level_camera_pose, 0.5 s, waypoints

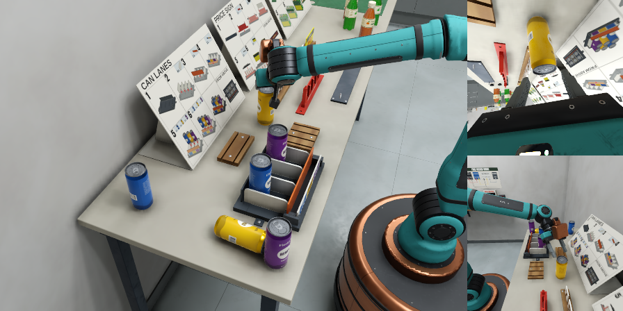R 108 698 1108, -10 71 70, -99 0 -14, 63. Camera 861, 0 67 74, 100 1 0
R527675527490571570401500486063

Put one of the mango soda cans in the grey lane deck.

R526682530490571570401500486072
